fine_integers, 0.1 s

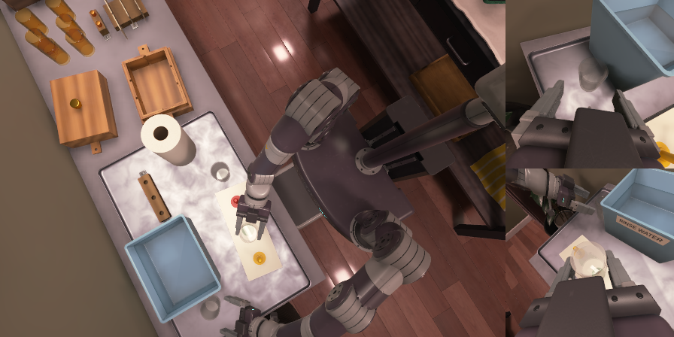R 392 -1 197, 51 57 -64, 74 -68 -2, 59. L 597 201 92, 61 -47 -64, -60 -80 1, 94. Base. Camera 358 -48 1123, -8 -13 -99, -86 51 1
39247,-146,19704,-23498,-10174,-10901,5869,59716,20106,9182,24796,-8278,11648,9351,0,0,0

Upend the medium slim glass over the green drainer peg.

39542,-329,17836,-23436,-10271,-10857,4873,60324,19287,8192,24654,-8642,11600,9351,-4,4,2
